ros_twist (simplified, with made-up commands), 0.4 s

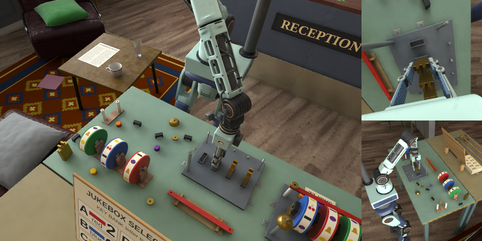R 426 216 75, 1 0 -100, -100 8 -1, 45. Base. Camera 941 279 855, -59 -27 -76, -46 88 5

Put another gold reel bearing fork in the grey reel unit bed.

twist: {linear: {x: 0.000, y: 0.001, z: -0.001}, angular: {x: 0.00, y: 0.01, z: 0.00}}
gripper: {position: 0.063}
cmd_vel: {linear: {x: 0.000, y: 0.000}, angular: {z: 0.000}}
